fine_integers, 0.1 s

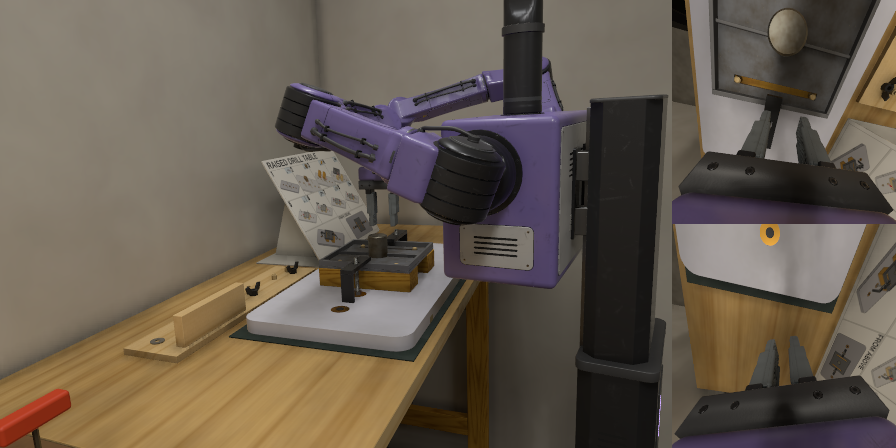R 460 -381 145, 0 1 -100, 85 52 0, 18. L 386 -131 124, 0 0 -100, 98 20 0, 38. Base. Camera -186 945 363, 54 -82 -20, -84 -54 -6
45991,-38141,14472,-15371,-27330,-123,1827,38606,-13069,12447,19872,24296,4,3777,0,0,0

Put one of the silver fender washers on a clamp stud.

46039,-38044,14482,-15374,-27332,-106,1827,41987,-6554,13440,18761,25219,1,3777,1,1,-1
